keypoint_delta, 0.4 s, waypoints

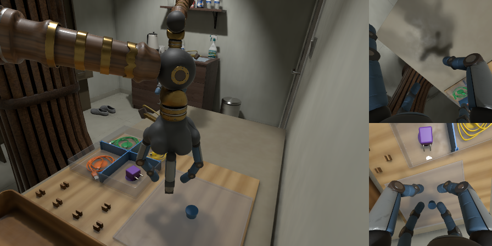R -13 380 443, -1 100 4, 100 1 4, 54, tips 0 -37 179, 37 0 179, 0 37 179, -37 0 179. L -34 307 985, 0 100 0, 91 0 -42, 90, tips 0 55 179, 146 0 157, 0 -55 179, -143 0 160. Base. Camera 483, 3 45 89, 100 -7 0

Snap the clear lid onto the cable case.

R555497460502499464501499515t500500500i500500500m500500500r500500499 L500500500t500500500i500500500m500500500r497500497 B500500500
